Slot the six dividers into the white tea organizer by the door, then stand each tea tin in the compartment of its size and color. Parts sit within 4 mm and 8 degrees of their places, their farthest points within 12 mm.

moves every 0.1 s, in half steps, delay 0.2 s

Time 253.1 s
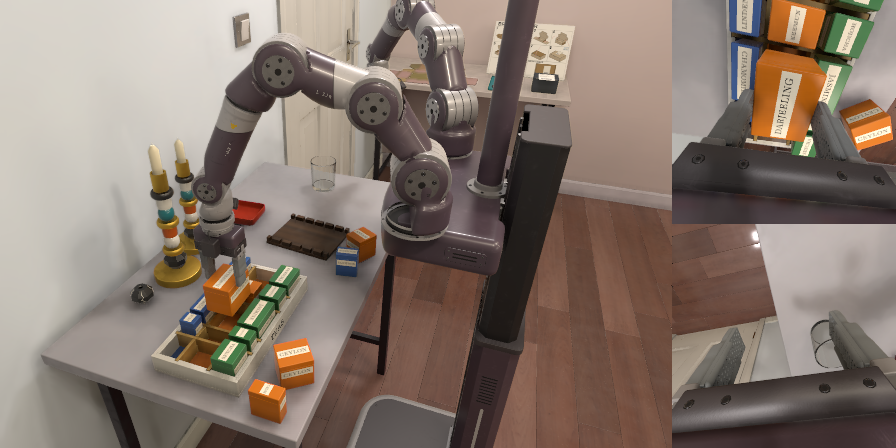C532 R533647648500600500464500407094e551549594 L439667459501600501594499466064e476551455

L503550496
L503554496
L501550497
L502542499
L502532499
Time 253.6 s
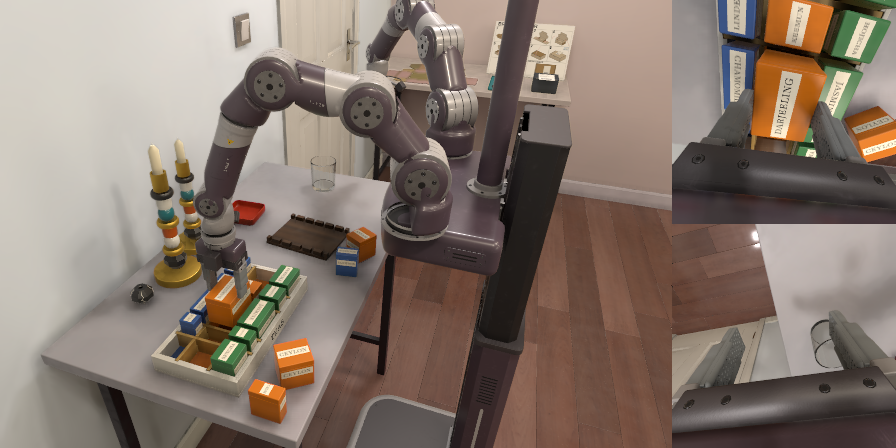C532 R533647648500600500464500407094e551549594 L439678459502600501594499465064e471560455

L504524498
L504512498
L501504497
hold
hold
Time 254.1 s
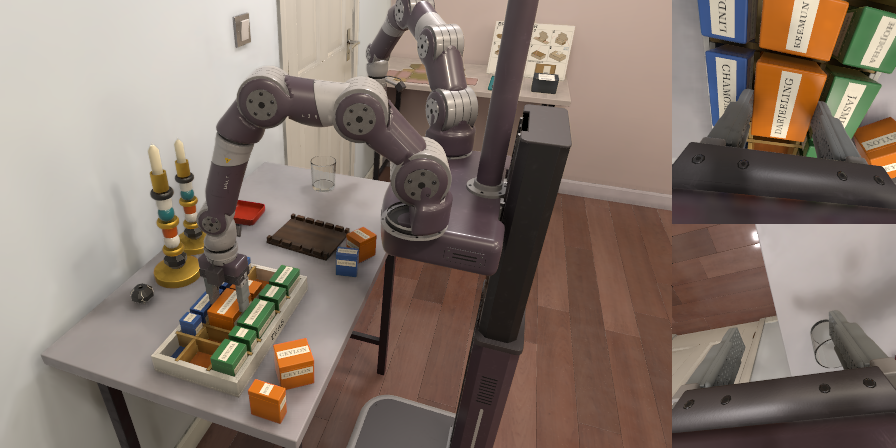C532 R533647648500600500464500407094e551549594 L439685459501600501594499466064e469565455

L502498499500500500510
L502498499500500500508
hold
hold
L503496496
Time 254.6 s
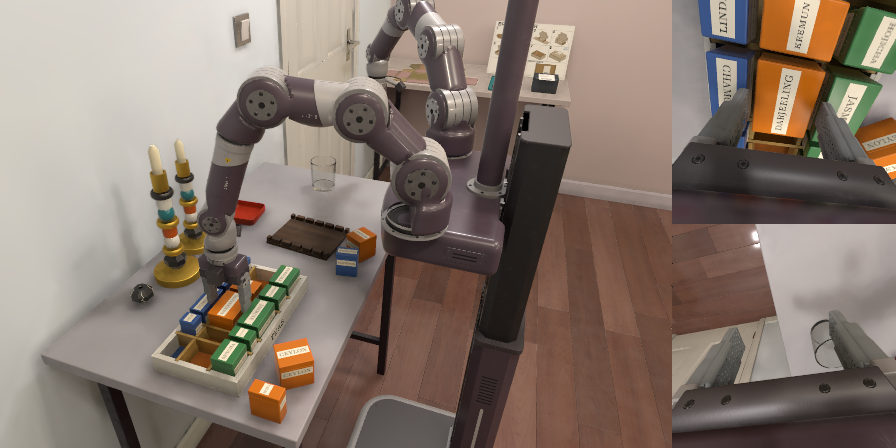C532 R533647648500600500464500407094e551549594 L439685459501600501594499465072e469565456

L503484496
L509470491500504500500
L529468473500520500500
L552476452500536500508
L573488432500550500500
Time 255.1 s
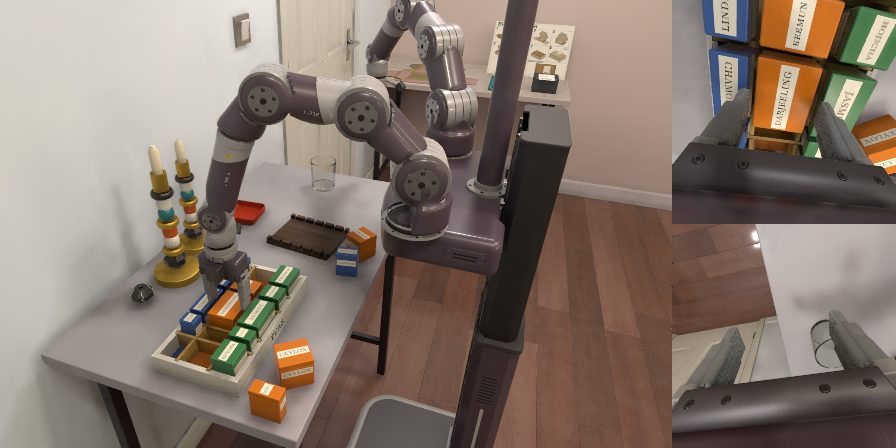C532 R533647648500600500464500407094e551549594 L440681458501600500593499463072e471560454

L587494420500562500500
L595498414500566500500
L596500413499566498500
L592502417499564498500
Re500498500 L584504424497560499500e541498437
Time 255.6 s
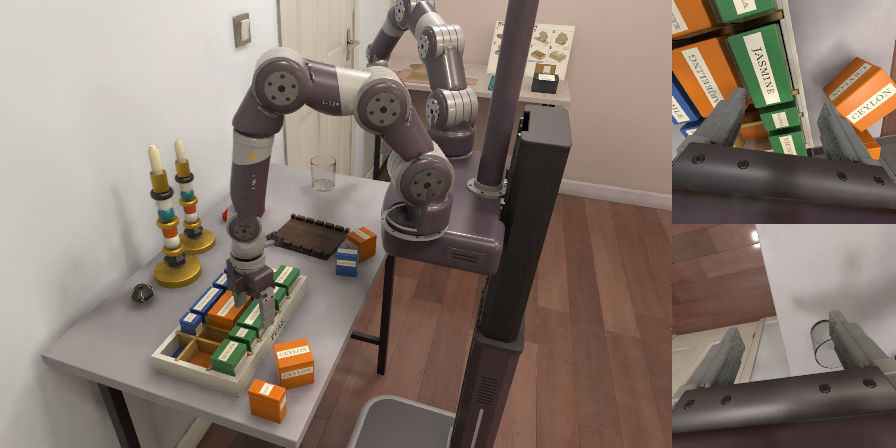C532 R534647648500600500464500407094e551549594 L461679439500600501563501422080e479553439

Re498496501 L563512444498544501500e537510454
Re498496501 L538518469500526500500e524518472
L515512485e512514489
Re500498500 L503504494e511506499
hold
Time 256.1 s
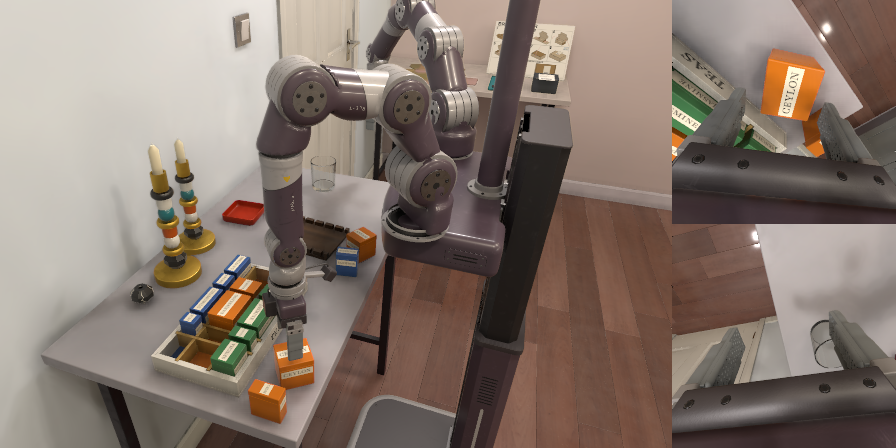C532 R534647648500600500464500407094e551549595 L477682425500600500528500404080e485555428

hold
L504510498
L505520497
L505528497e480526488
L504530498500498500500e478528489
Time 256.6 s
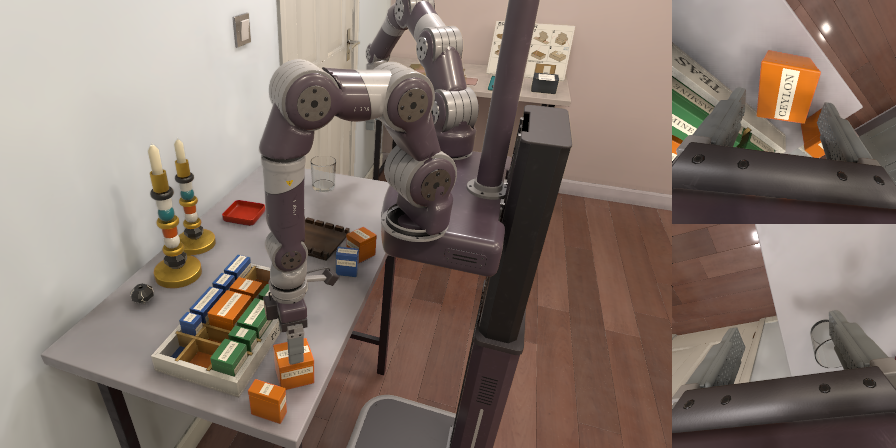C532 R533647648500600500464500407094e551549595 L477683425501600500528500404080e485557428

L502520499
hold
hold
hold
hold
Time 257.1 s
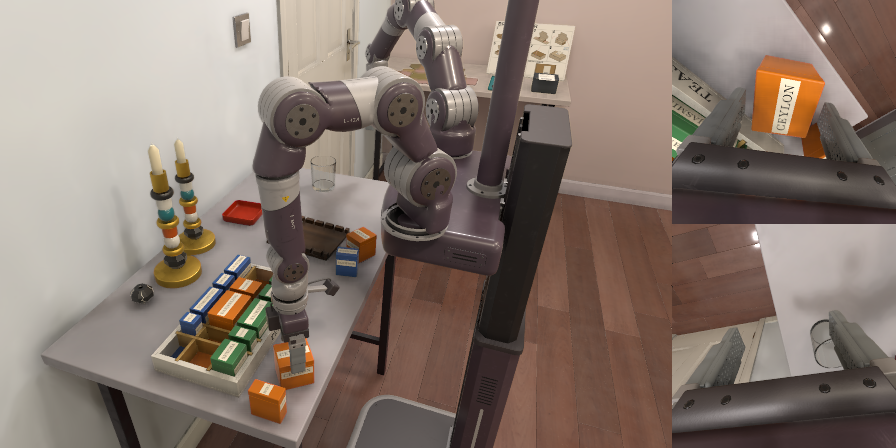C532 R533647648500600500464500407094e551548595 L477688425501600500529500404080e482561427

L501498497500500500460
L501498497500500500460
L502500499500500500460
L502500499500500500490
L502500499500500500490
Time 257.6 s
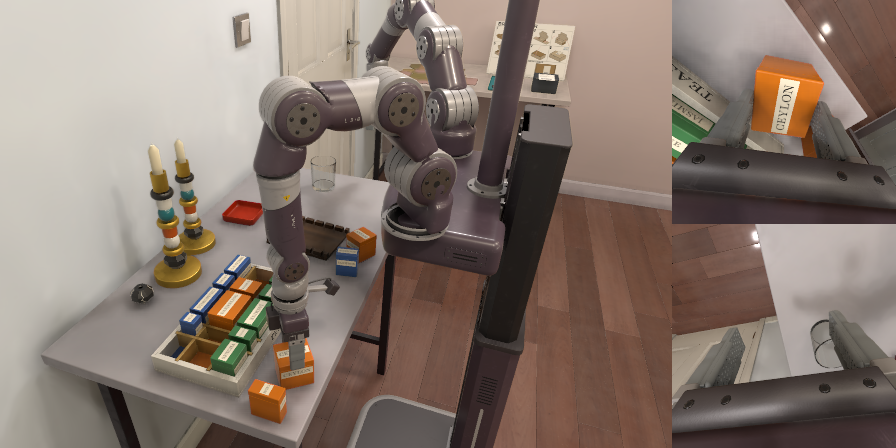C532 R533647648500600500464500407094e551548595 L477688425501600500529500404064e482561427

L502500499502500499490
Re502508495 Le501502502
hold
hold
L502500499500500500500
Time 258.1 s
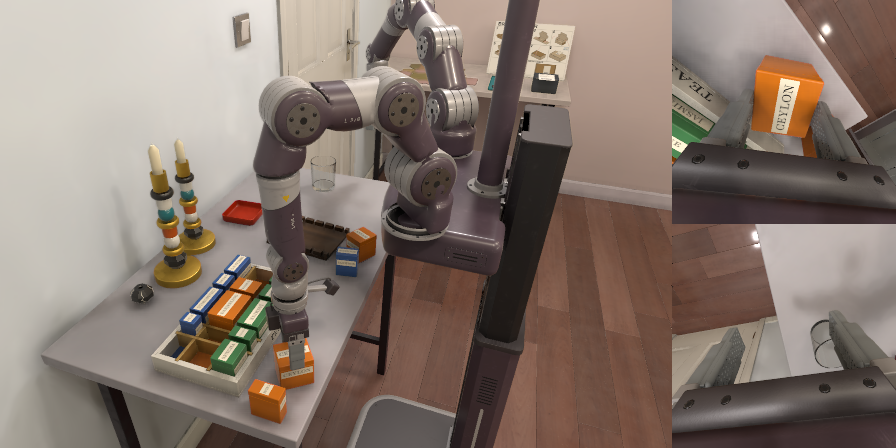C532 R533647648500600500464500407094e551549594 L477688425501600500529500404064e482561427

hold
hold
L502482499
L500460500
L497430511500494500500
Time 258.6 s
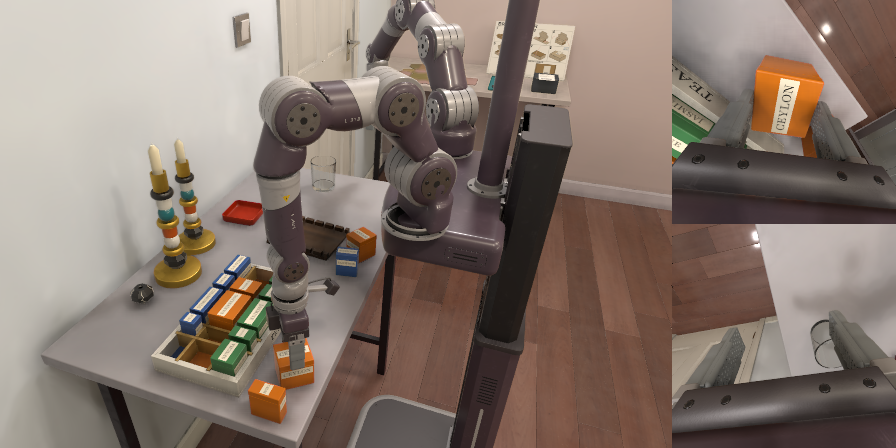C532 R533647648500600500464500407094e551549594 L478688425501600500529500404064e482560427

L492410532500488500500
L478406566500474500500
L465418596502462499500
L458448613502456499500
L454476619503454501500
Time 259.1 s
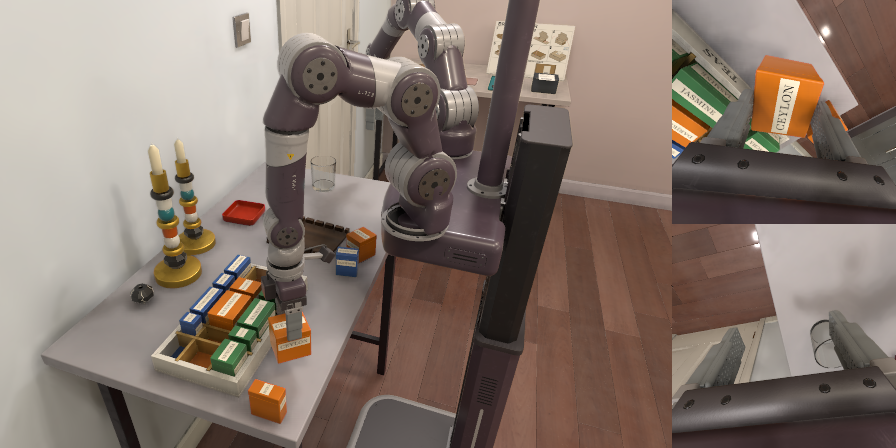C532 R534647647500600500464500407094e551549594 L474668434501600499542499409064e491542441

L455494621503454501500
L457498620503452501500
L456498623503452501500
L456498623503452501500
L458500617503454501500
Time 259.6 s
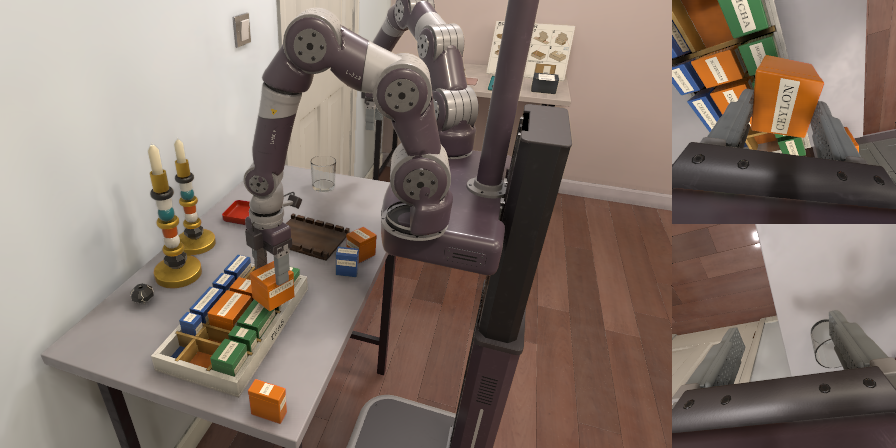C532 R533647648500600500464500407094e551549594 L462664465501600499575498434064e488543462

L461502606503458501500
L470510577503470501500
L483518545503482501500
L493516517504490503500
L499506503
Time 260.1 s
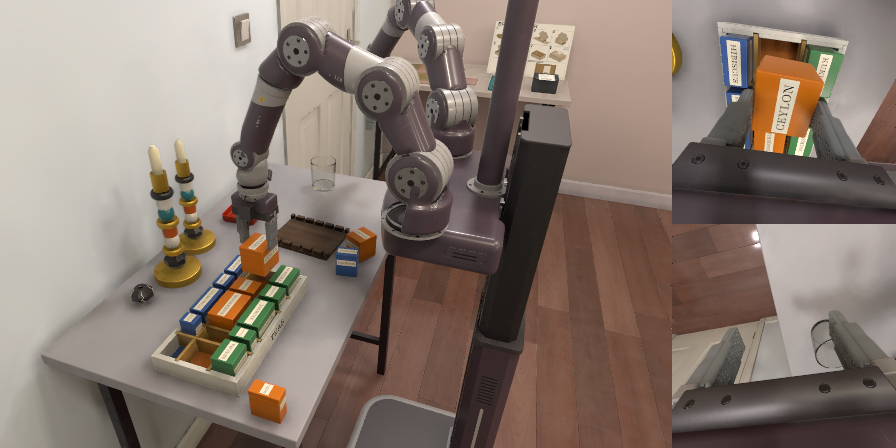C532 R533648648500600500464500407094e551549594 L453665491502600499593498463064e485549475

hold
hold
L499516498
L499536498
L501552497
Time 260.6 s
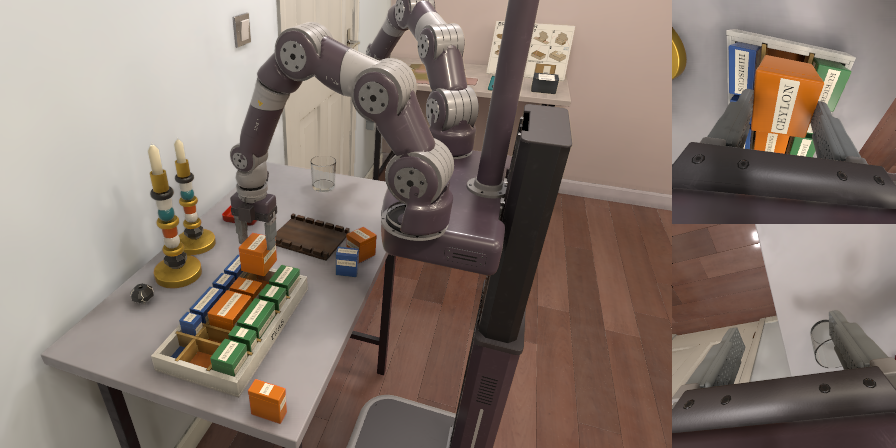C532 R534647648500600500464500407094e551549594 L452667492500600500594500466064e484551476

L501554497500500500500
L503550496
L503540496
L501532497
L501526497
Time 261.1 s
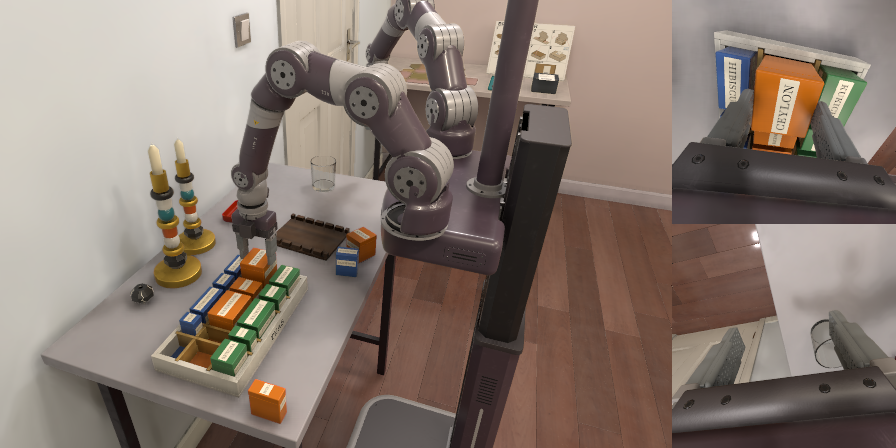C532 R533647648500600500464500407094e551549594 L452680492501600500594499466064e479561478

L501514497
hold
hold
hold
hold
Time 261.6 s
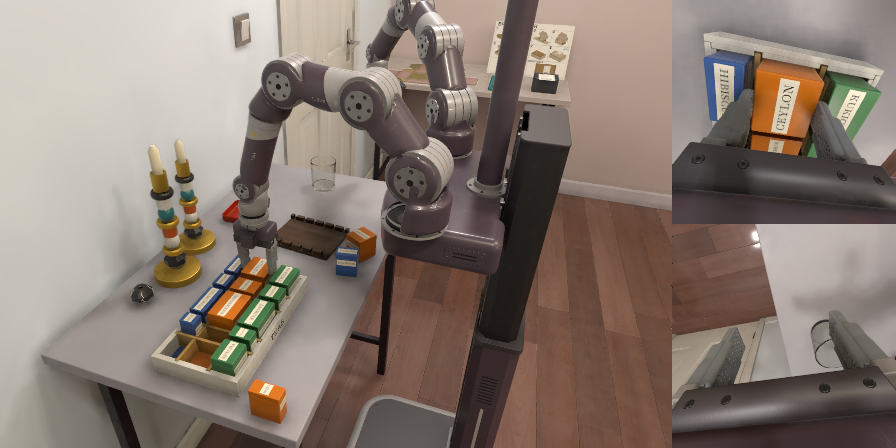C532 R533647648500600500464500407094e551549594 L452685492501600500594499466064e477564479

L503498496500500500510
L501498497500500500508
hold
L502500499
L504498498
L506484499500504500500
L515470503499512498480
